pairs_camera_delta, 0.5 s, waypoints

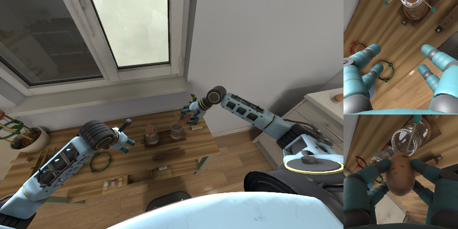R 81 22 648, -50 48 72, 75 66 9, 26, tips 19 -21 130, 19 21 130, -19 20 130, -19 -19 130. L -225 121 545, -4 28 96, 77 61 -15, 60, tips 19 38 131, 19 -38 131, -19 -38 131, -19 38 131. Base. Camera 767, 0 -62 -78

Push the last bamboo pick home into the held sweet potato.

R: position x=-51 y=+20 z=+65 rotation rx=-5.6 ry=+22.8 rz=-16.2 grip=-15 thumb thumb_x=-2 thumb_y=+24 thumb_z=-11 index index_x=+5 index_y=-39 index_z=-22 middle middle_x=+5 middle_y=-37 middle_z=-22 ring ring_x=+5 ring_y=+36 ring_z=-21 | L: position x=-54 y=+21 z=+10 rotation rx=+0.0 ry=-0.6 rz=+0.2 grip=+1 thumb thumb_x=+0 thumb_y=+1 thumb_z=+0 index index_x=+0 index_y=+0 index_z=+0 middle middle_x=+0 middle_y=+0 middle_z=+0 ring ring_x=+0 ring_y=+0 ring_z=+0 | base forward=+0 left=+0 turn_left=+0.0
